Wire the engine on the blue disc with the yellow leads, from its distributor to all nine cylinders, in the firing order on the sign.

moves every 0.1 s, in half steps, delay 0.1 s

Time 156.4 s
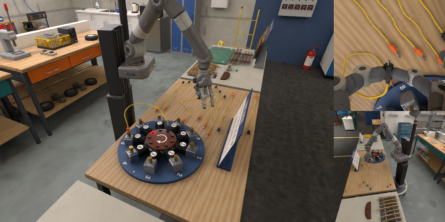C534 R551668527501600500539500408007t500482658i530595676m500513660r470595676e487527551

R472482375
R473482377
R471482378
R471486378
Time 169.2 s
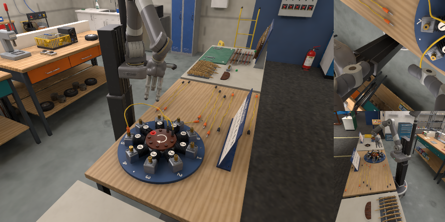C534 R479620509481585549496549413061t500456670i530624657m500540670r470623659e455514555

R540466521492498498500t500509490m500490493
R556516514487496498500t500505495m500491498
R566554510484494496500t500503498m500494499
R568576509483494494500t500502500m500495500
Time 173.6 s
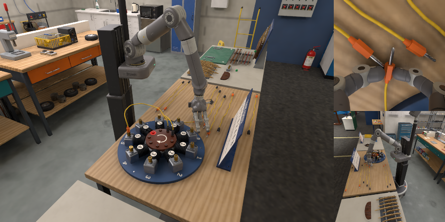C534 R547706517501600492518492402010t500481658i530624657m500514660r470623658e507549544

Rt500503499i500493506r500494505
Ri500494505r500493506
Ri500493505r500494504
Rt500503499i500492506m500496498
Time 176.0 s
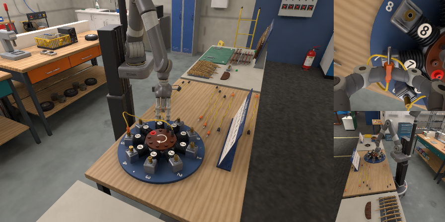C534 R490675502500600500496501400007t500482658i530596676m500513660r470596676e462521542

R496516493
hold
hold
hold
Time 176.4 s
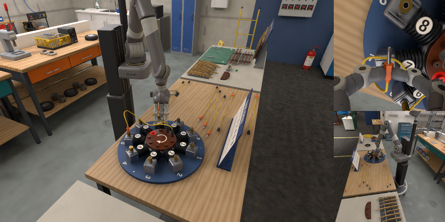C534 R490678501500600500496500400007t500482658i530596676m500513660r470596676e463522541

R498506501
R498510501
R498512501500502500500
R500514500
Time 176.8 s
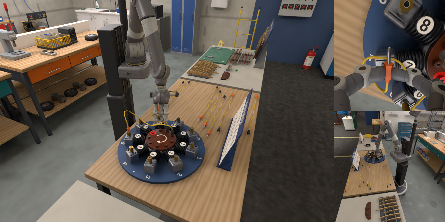C534 R489679501500600500496500400007t500482658i530596676m500513660r470596676e463523540

R500516500
R498520501
R497522502
R496524500
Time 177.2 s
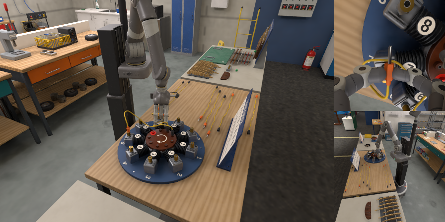C534 R490681501500600500496500400008t500483656i530596676m500514660r470596676e465525538

R494522501
R495516503
hold
hold
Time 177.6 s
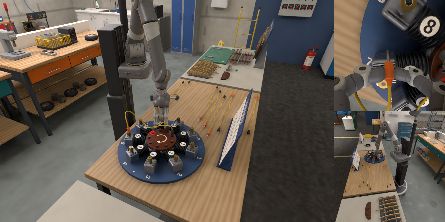C534 R490685501500600500496500400009t500483656i530596676m500515661r470596676e466526536

Rt500509497i500502499m500484492r500501499
Rt500516492i500505498m500473482r500505498
Rt500520489m500467476r500504498
hold
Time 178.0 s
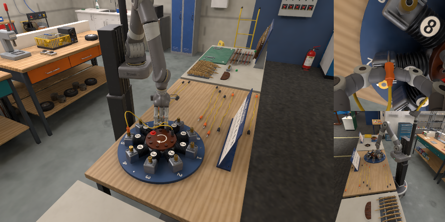C534 R490685501500600500496500400008t500483656i530597676m500515660r470599674e466526536

R500500500500500500500t500520488i500503498m500466475
R504492500499498503500m500465475r500499500
R504476502499486510500t500520487i500502499m500465474r500499501e510490522
R502458503498472520500e518482540
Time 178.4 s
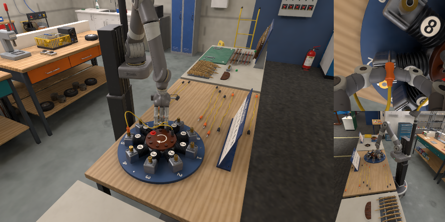C534 R490683501497600500498500400008t500484657i530597675m500515660r470600674e467525539

R497450506497464527500t500521486m500464473r500498501
R493450508495460531500t500522486i500498501m500464472
R491458508489456534500
R488466507486454536500t500522485m500463471r500499501
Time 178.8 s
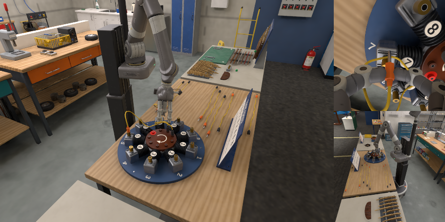C534 R488673502479597493525498403008t500484657i530598675m500515660r470598675e474521550

R487482505483452535500
R488494503480452533500t500523485i500498501m500462470r500498501
R489500502481458527500
R492500502484466521500
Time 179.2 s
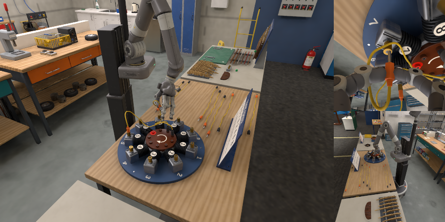C534 R485669502463588470558497419008t500484657i530597676m500515660r470596676e483521560

R496502500489482513500
R497502499496494505500
R500500500
hold
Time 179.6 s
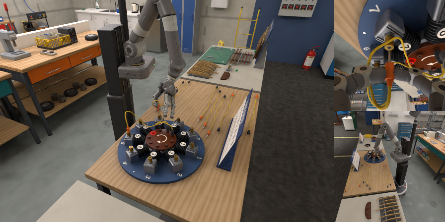C534 R484669502461583460568497426008t500484657i530596676m500515660r470595676e487522562

hold
R500506500
R500510500499500498500
R500512500
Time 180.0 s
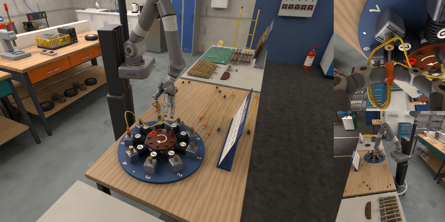C534 R484670502461583460568496426008t500484657i530596676m500515660r470595676e487523562

R498510501
R498510501
R500512500
R500512500
